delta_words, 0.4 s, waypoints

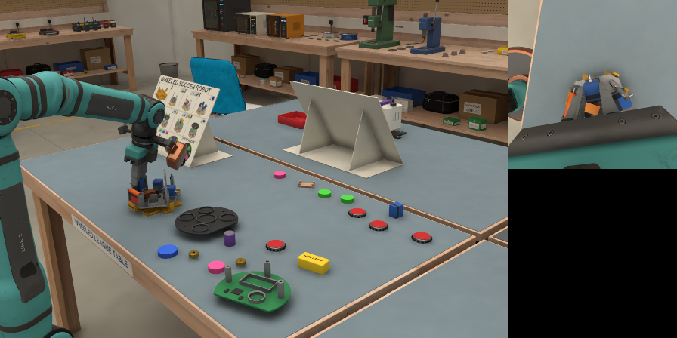R -372 592 1566, -24 97 9, 36 0 93, 25. Base. Camera 670, -1 34 94, 100 4 0

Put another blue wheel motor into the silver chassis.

R right 2 down 12 close 25 B500500500
